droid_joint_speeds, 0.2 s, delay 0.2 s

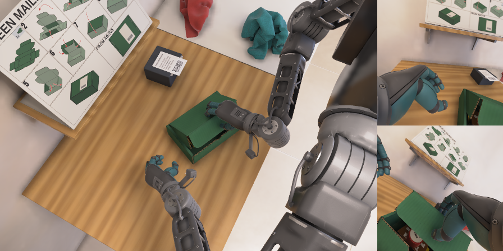R joints 32 12 -102 101 -33 -105 104, 344 39 159, 46 -9 -88, 87 -15 47, 44, tips 15 17 124, 23 76 125, 6 76 125, -10 41 66. L joints 8 73 -59 113 -24 -14 138, 411 241 161, 13 -66 -74, -98 -20 1, 28, tips 16 -26 124, 24 -69 125, 7 -69 125, -10 -40 66. Torso joints 554. Base. Camera 161 483 1138, 23 -36 -91, -88 -47 -4

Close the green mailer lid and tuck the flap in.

[-0.15, -0.01, 0.08, -0.14, -0.20, 0.10, 0.01, 0.55, 0.000, 0.000, 0.000, 0.005, 0.002, 0.000, 0.000, 0.000, 0.000, 0.000, 0.000, 0.000, 0.00, 0.00, 0.00, 0.00, 0.00, 0.00, 0.00, 0.71, 0.000, 0.000, 0.000, 0.000, 0.000, 0.000, 0.000, 0.000, 0.000, 0.000, 0.000, 0.000, -0.001, 0.000, 0.000, 0.00]
